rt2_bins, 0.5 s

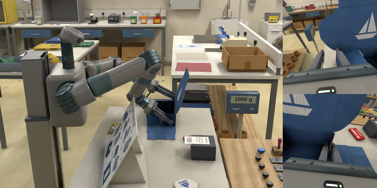R 591 6 828, 79 -22 -58, -25 -97 2, 15. L 644 260 893, 87 -17 -46, -17 -98 5, 52. Base. Camera 310 -1780 1617, 6 94 -33, 100 -7 -2

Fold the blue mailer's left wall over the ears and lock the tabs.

0 129 129 127 128 129 128 255 129 129 126 127 128 128 157 128 128 128
